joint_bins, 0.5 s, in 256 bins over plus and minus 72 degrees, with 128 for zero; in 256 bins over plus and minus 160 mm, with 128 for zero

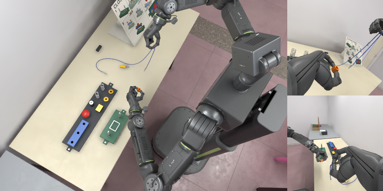R joints 99 37 -90 98 129 -56 4, 454 4 305, -48 27 -83, 51 86 -1, 0, tips 16 34 91, 20 43 92, 5 38 53, -9 36 47, -18 35 42. L joints -12 62 -19 124 112 -10 8, 412 149 129, 7 -94 -34, -99 -3 -10, 5, tips 14 -27 90, 15 -50 91, 6 -38 53, -9 -36 47, -18 -35 43. Torso joints 721. Base. Camera 184 562 1292, 15 -32 -94, -79 -60 8

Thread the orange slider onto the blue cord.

127 127 129 126 130 126 126 0 128 128 128 128 128 128 128 128 128 128 128 128 128 128 128 145 92 103 106 119 141 132 0 128 128 128 128 128 128 128 128 128 128 128 128 128 128 128 128 128 128 128
